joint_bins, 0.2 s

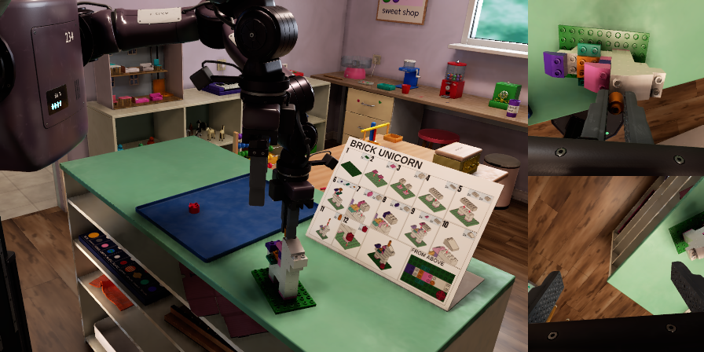R joints 132 30 -122 100 -76 34 154, 488 -154 377, 0 0 -100, 0 100 0, 110. L joints 100 13 -120 76 -64 16 -3, 548 76 169, 0 -1 -100, 39 -92 0, 15. Torso joints 874. Base. Camera 509 -782 644, -2 92 -38, 100 4 5

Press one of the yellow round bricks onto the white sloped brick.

128 128 128 128 128 128 128 255 128 128 128 128 128 128 128 0 128 128 128 128
